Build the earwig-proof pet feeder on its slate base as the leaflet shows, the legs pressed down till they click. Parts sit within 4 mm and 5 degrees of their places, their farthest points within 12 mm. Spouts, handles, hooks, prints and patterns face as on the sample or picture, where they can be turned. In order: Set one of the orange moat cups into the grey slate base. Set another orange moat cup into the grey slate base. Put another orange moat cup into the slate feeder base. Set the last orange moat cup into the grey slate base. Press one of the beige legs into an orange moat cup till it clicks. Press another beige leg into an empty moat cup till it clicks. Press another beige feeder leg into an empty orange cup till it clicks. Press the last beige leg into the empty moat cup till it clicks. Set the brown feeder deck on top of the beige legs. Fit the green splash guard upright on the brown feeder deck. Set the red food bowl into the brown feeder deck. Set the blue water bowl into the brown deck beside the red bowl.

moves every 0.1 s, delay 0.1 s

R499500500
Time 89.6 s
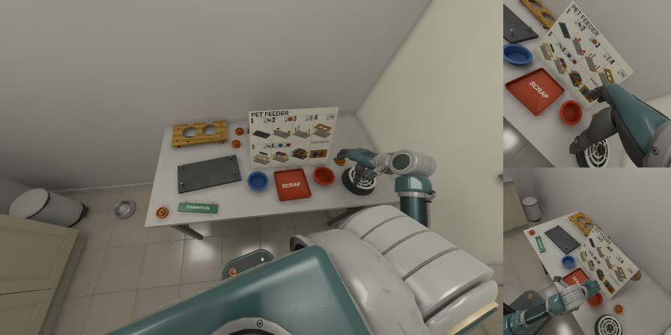C560 R596644329500600499464501593096t515488623i521606624m504606625r487607622l472604602e593618231

hold
Ri501500500r500489501l500498501
R499499499i502500500m501500500r500458494l502476507
Rm502500500r502436467l506446496
Rm502500500r503448447l507438468
Ri501500500r502475456l504461454
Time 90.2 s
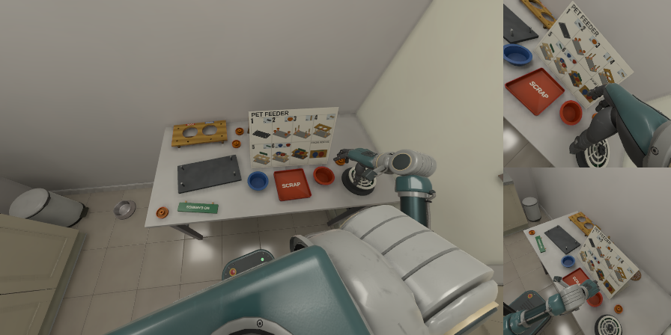C560 R596644329500600499464501593096t515488623i523605624m505606625r488564615l474578609e593618231

Rl502488462
hold
Ri500498501r500501495l501500494
R502502504500502499500t500506501i500491501m500494500l500500498
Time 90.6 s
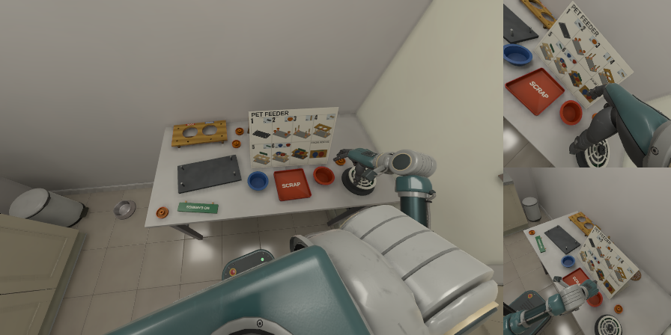C560 R596644329500600499464501593096t515488623i524605624m506606625r490539571l479539562e593618231

R507505510500504499500t500511501i500486501m500488500
R514510518501508498500t500512501m500488500
R520513524501512497500t500506500i500497499m500495500
R524517529501515496500t500505500i500499500m500495500
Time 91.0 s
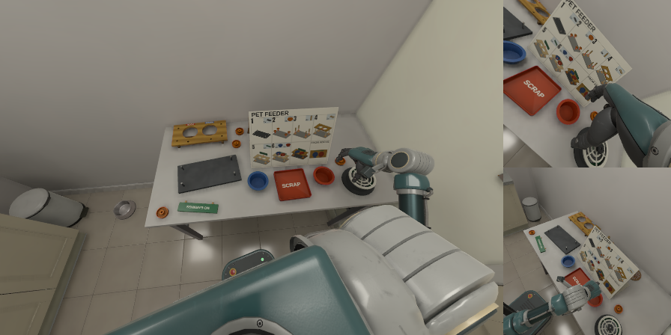C560 R599646332501600499469501595081t515498624i524592626m506596625r490540567l478539560e593619234

R527518533501517496500t500505500i500497500m500497500r500500499
R528520536501518495500t500514501i500492501m500493500r500500497l501500498
R528520537501519495500t500503500i500499500m500499500r500500499l501500500
R526521537500519495500t500498500i500502500
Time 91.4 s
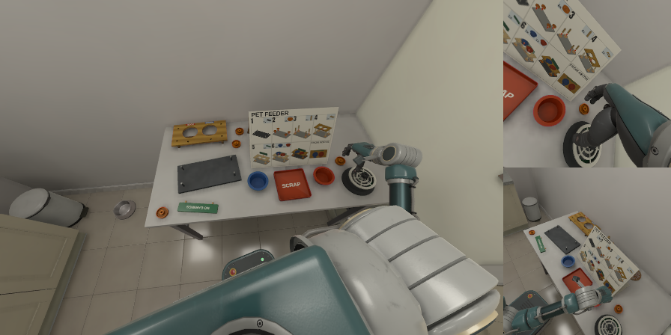C560 R610654345506600499491501600070t515505625i524589626m506591625r490540566l479539559e592621244

R524522537500519495500r500500501l500500501
R522523538500518494500
R521524538500518494500
R517529535499518495500t500499500
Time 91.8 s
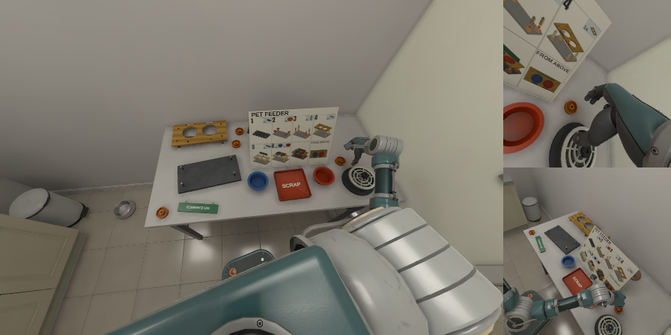C560 R620663360512599497517501599072t515504625i524590626m506591625r490540566l479539559e588623259

R514535531499519495500
R509539522499518495500
R504539512499516496500
R500535504500511497500
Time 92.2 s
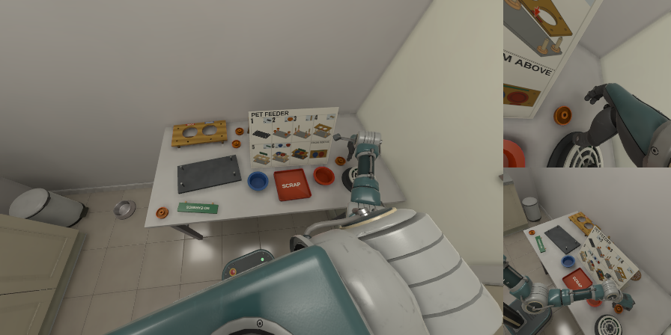C560 R627676372517598491541501591073t515503625i524591626m506591625r490540566l479539560e581622277

R499527500500507498500
R498517498
R498507498
hold
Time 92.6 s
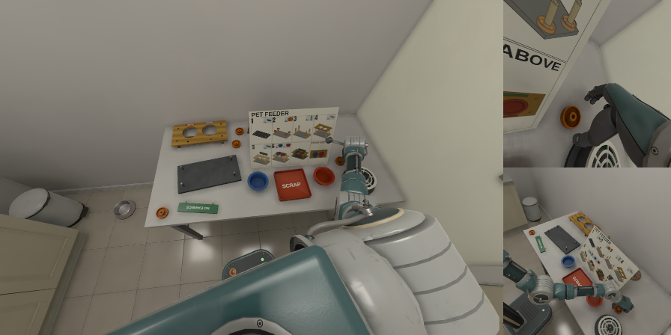C560 R628688374518598488552501586073t515503625i524590626m506591625r490540566l479539560e577622283

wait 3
R499498498
R499498497
hold
hold
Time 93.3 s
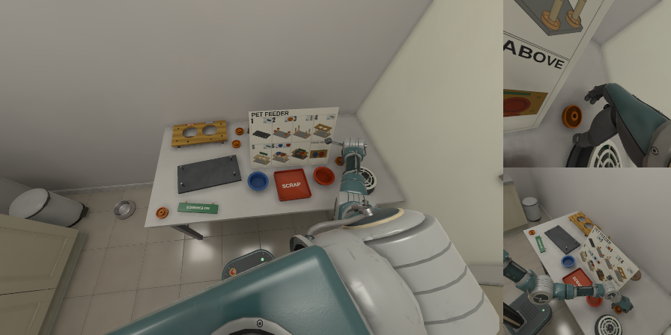C560 R627688373518598488552501586073t515503625i524590626m506591625r490540566l479539560e577622282

hold
R499507500500501500500t500503500i500498500m500497500
R498514501t500504500i500496500m500495500
R498518501t500504500i500496500
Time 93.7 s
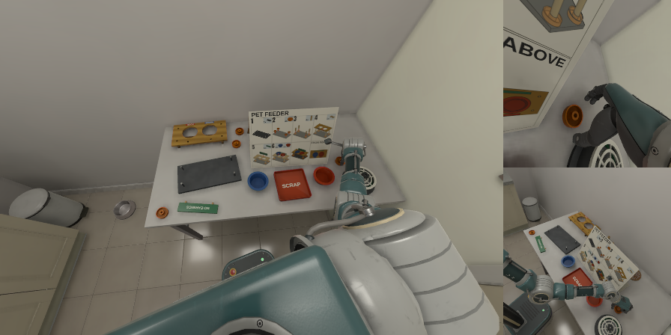C560 R627690373518598488552501585071t515504625i524590626m506590625r490540566l479539560e576622283

R499515501t500504500i500496500m500495500
R499511499t500504500i500496500m500495500
R499506498501500499500t500504500i500496500m500495500
Rt500504500i500496500m500495500
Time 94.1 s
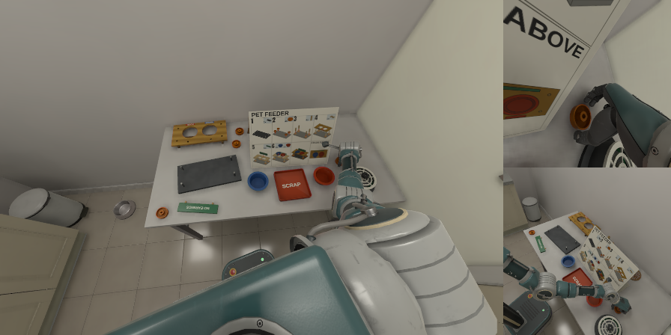C560 R627696374518598488552501585060t515509625i524584626m506583625r490540566l479539560e575620287

R499500498t500504500i500495500m500495500
Rt500504500i500495500m500495500
Rt500504500i500495500m500495500
Rt500504500i500495500m500495500
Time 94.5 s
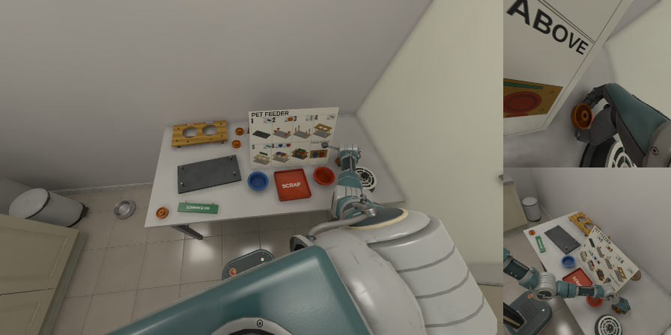C560 R627697374519598489552500585049t515513625i524578626m506577626r490540566l479539560e575620287

Rt500499500i500495500m501500500
Rt500505499i500498499m500498499
Rt501513498i500496499m500495498r500500498l500501498
Rt501521497i499493499m500492498r500500497l501500497
Ri499491499m500491498l501500497
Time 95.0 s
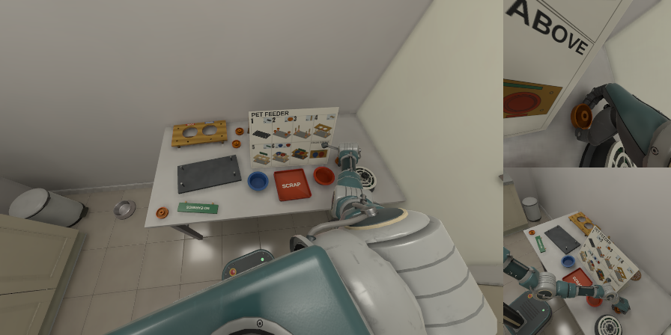C560 R627697374519598489552500585047t515514624i524577625m506576625r490540565l478539558e575620287

Rt501520497i499489499m500490498r500500497l501501498
R499493499t501519497m500489497r500500497l501500498
R499483499500499500500l500500498
R498471498500495500500r500500497l500500498
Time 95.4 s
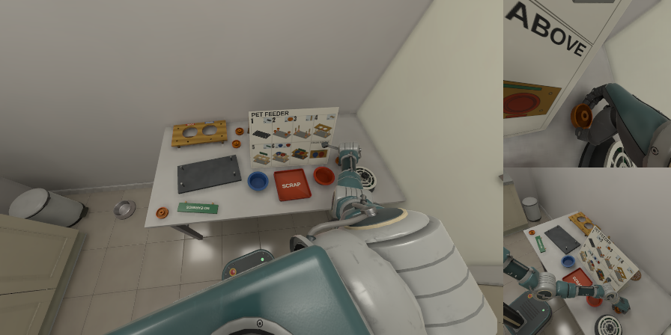C560 R627696374519598489552500585046t515515624i524576626m506575625r490540561l479540555e575620286

R496460495500490500500
R487457490500486500500t502520497m500490498r500501497l500501498
R473461482500482500500
R459473475500480501500
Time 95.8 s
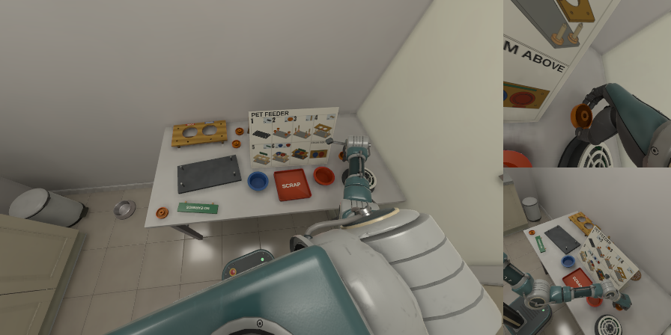C560 R624681372520598491540500592046t515515624i524576626m506575625r490540558l478540553e579623277

R452484470500479501500r500501498l500501498
R448493471500479501500
R445499475499479500500
R443500480499479500500r499502499
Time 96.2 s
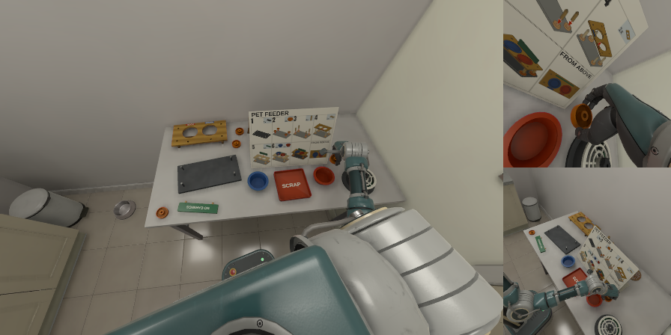C560 R605675362522598498512500599046t515515624i524576626m506575625r490541556l478541551e581627260

R442500484500479501500e497503479
R441500487500479501500
R441500489500480501500
R441500491500480500500
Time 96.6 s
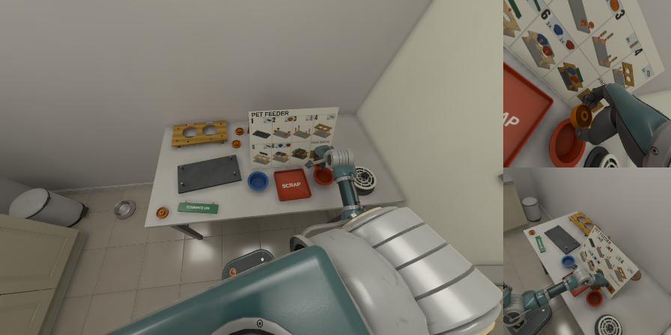C560 R582675356521598503483500599046t515515624i524576626m506575625r490543556l478542551e580629250

R442500492500480501500
R441500494500479501500
R441499495500479501500
R441499495500479500500
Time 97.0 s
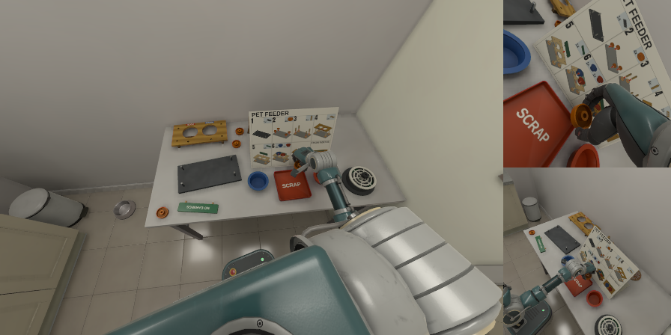C560 R559675353519598509456501590046t515515624i524576626m506575625r490543556l478542551e580629248

R441499496500480500500
R441499496500480500500e492503516
R441499497500479501500e490503519
R442499497500479501500
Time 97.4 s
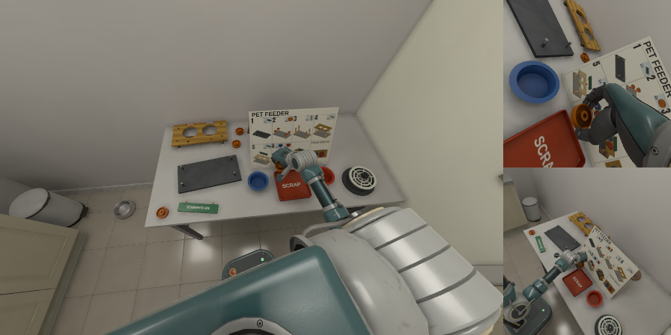C560 R536675352516598514433501574046t515515624i524576626m506575625r490543556l478542551e578630253

R442500497500479501500
R442499497500480500500
R441499496500480500500
R441499496500480501500
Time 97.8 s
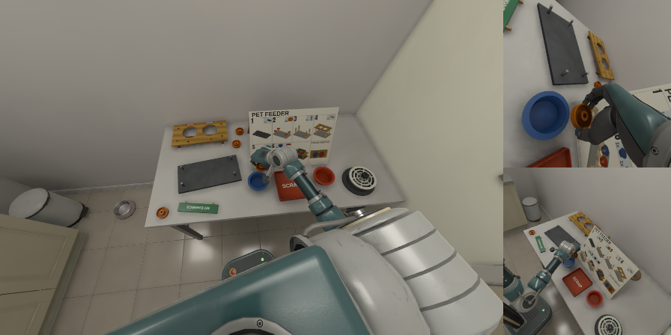C560 R513675351512598518415501552046t515515624i524576626m506575625r490543556l478542551e573631262

R441500496500479501500e475501527
R444502497500480501500
R449505498500482500500
R462510498500487500500
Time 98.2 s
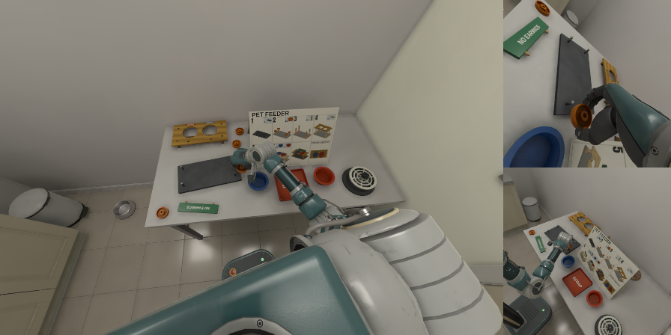C560 R490676350506598520403500526046t515515624i524576626m506575625r490543556l478542551e563631273

R477514498500492501500
R491514498500496501500
R497508498
R499502498
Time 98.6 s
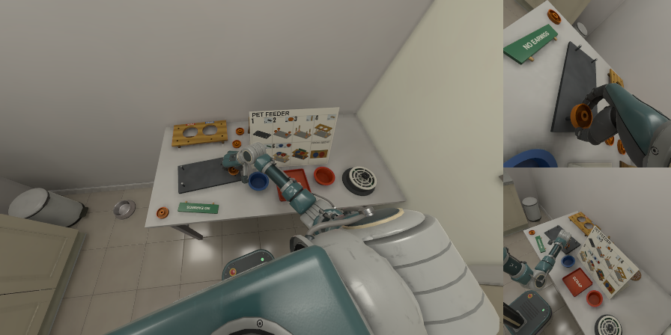C560 R482681350503598520401500516046t515515624i524576626m506575625r490543556l478542551e557631278

Rt503520497i498490498
hold
hold
R501501499499500500500
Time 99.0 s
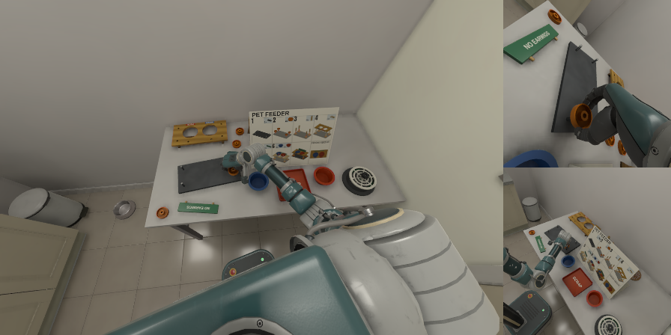C560 R481681349503598520401500516046t516514624i524576626m506575625r490543556l478542551e557631278

R503503499499499501500
R503506499499499501500
R502507498
R500509498
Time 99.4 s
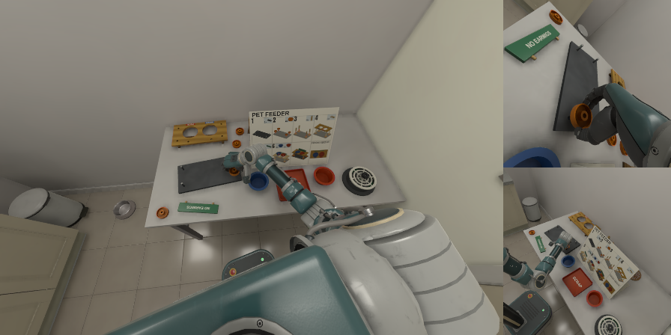C560 R483683349502598519401499515046t517514624i524576626m506575625r490543556l478542551e557631278

R499510498t500520497
R499513499
R500514499
R500514499
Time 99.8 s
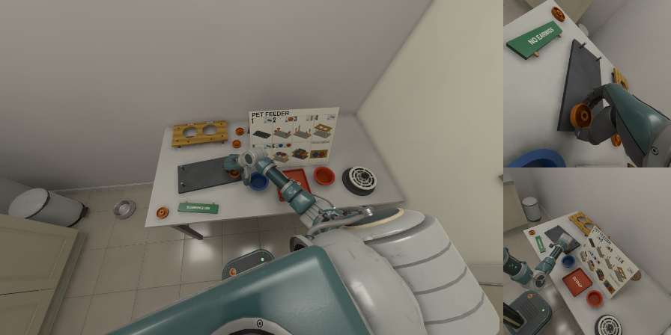C560 R482688349502598518401499515046t516514624i524576625m506575625r490543556l478542551e557631277

R500512499
R500509499
R500505499
R500502499
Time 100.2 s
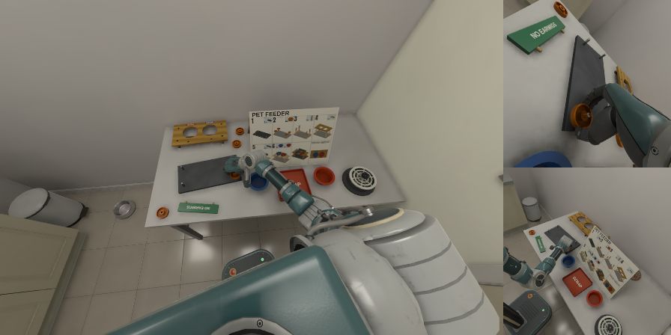C560 R483692349502598518401499515046t516514624i524576625m506575625r490543556l478542551e556631277

hold
R500500499
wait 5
R501500500
hold
Rt499520497
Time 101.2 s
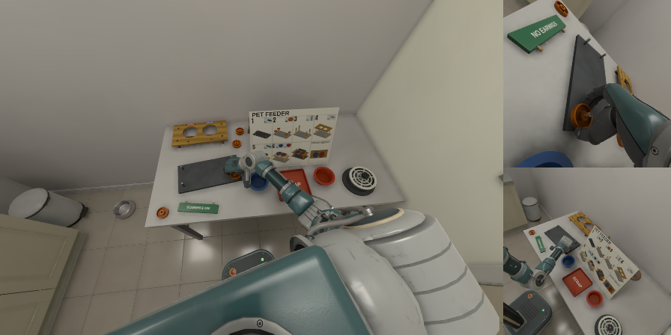C560 R483693349502598518401499515046t516515624i524576625m506575626r490543556l478542551e556631277

hold
hold
R500500499t500510499i499495499m500495499
R500501499t501500500i499500500m500499500
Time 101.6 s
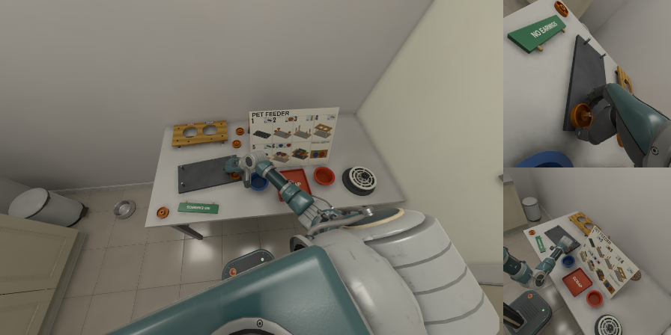C560 R483693349502598518401499515046t515515624i524576625m506575626r490543556l478542551e556631278

Rt501499500i500501500m500501500
R500499499t500498500i500501500m500501500
R500492499t500498500i500502500m500502500
R500484499500501500500t500497500i500502500m500502500
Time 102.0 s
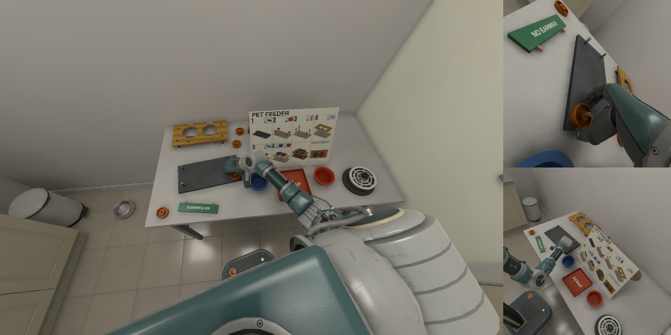C560 R483693349502598518401499515050t516513625i524579626m506577626r490543556l478542551e556631277

R499474499500503500500t500493500i500508500m500510500r500499504l500499503
R499470499500506500500i500508500e500502496
R498472499500511500500t499496500i500506500r500498507l501498506
R497477498500516500500m500502499r500500504l501499504
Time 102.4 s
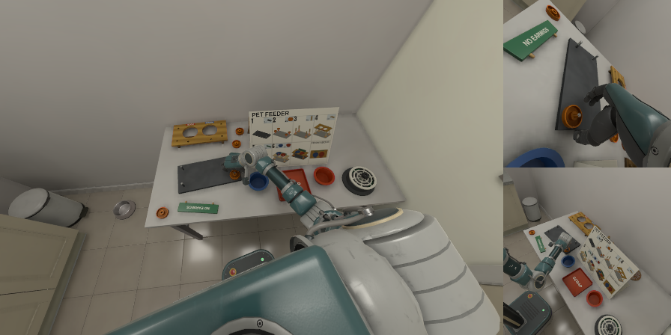C560 R483683350503598518402499520065t516507625i524587626m506586626r490542559l478541554e557631276

R497479499500519500500r500501503l500500503
R498480499500519500500r500500502l500500502
R499480499500519499500t500501500r500500502e491503493
R499480499500518499500e496501498
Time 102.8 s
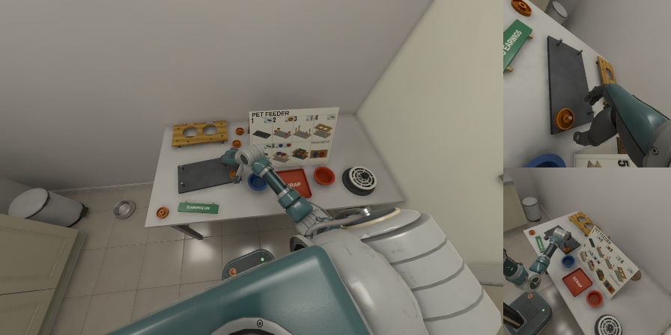C560 R483675350507598517410499544066t515506625i524587626m506587625r490542564l478540558e553634271

R499480499500518499500r500499501l501500501e498500502
R498480499500519500500r500499501e497500503
R498480499500519500500l501500501e497499505
R498480499501517500500r500499501e497498506
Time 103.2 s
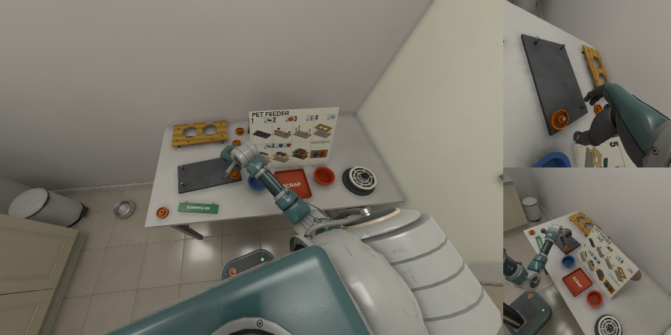C560 R483667350512598514425500566065t515507625i524587626m506587625r490541565l479539559e552634271

R499487499501511500500e498499505
Re499499503
R500499499
hold
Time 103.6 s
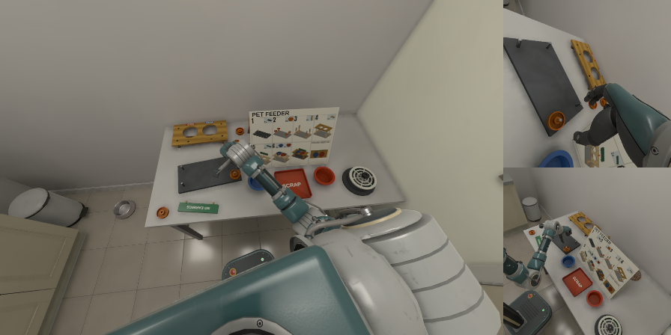C560 R483663350514598513434499575065t515507625i524587626m506587625r490540566l479539559e551634272

hold
B502501503
B509505513
B519511529
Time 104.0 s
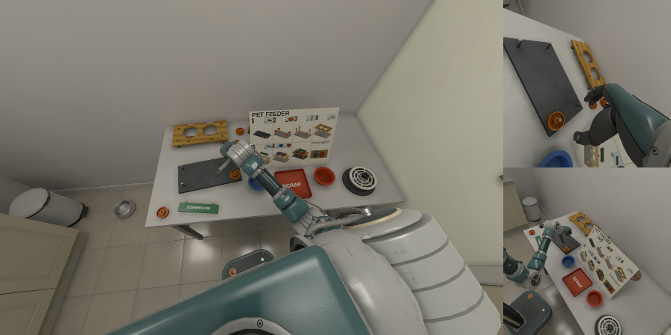C560 R483663350514598513434499575065t515507625i524587626m506587625r490540566l479539559e551634272

B530519545
B539525558
B545529568
B549532575
